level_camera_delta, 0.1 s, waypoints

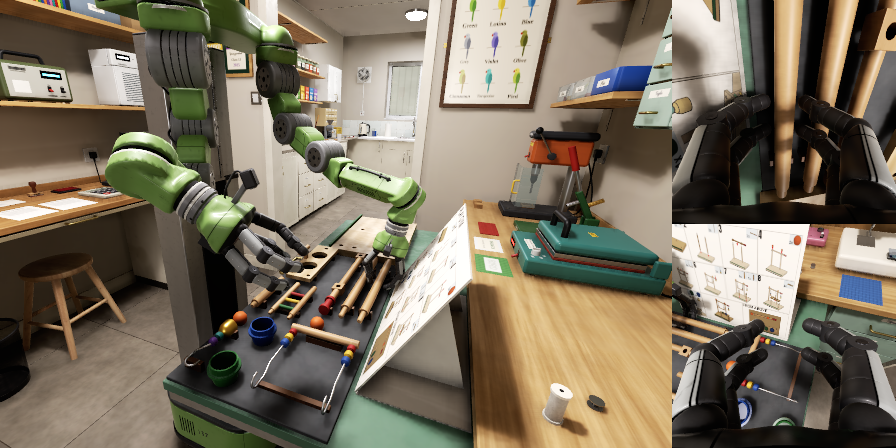R -64 217 425, 82 58 -3, -4 0 -100, 39, tips 18 -28 147, 18 27 146, -18 28 146, -18 -27 146. L 135 429 762, -20 98 2, -92 -19 35, 28, tips 18 22 146, 18 -22 146, -18 -22 146, -18 22 146. Base. Camera 462, 1 33 94, 100 -3 0

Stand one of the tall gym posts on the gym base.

R500500500500500498499t500500500i500500500m500500500r500500500 L500500501501501500489t500492500i500507500m500507500r500492500 B501500499
